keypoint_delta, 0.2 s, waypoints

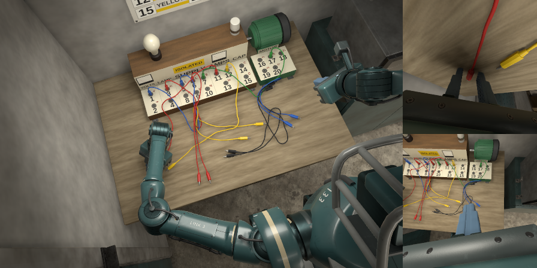R 257 791 416, -24 84 49, 84 -7 54, 0. L -272 1173 269, -28 85 -46, 85 -1 -53, 28. Base. Camera 2051, -7 94 33, 100 8 0

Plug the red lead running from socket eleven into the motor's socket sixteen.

R500500500496501498504500503 L500505499496500504503500499 B500500500
